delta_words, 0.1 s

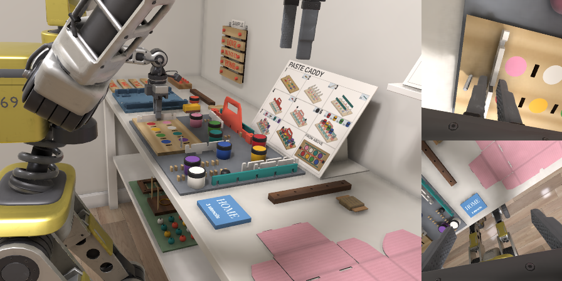R 145 79 648, 0 100 0, 4 0 -100, 110. L -176 441 1344, -1 100 0, 40 0 -91, 16. Base. Camera 487, 2 37 93, 100 -6 0

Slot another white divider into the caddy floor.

R right 0 L right 13 up 36 away 5 ccw 6 B500500500
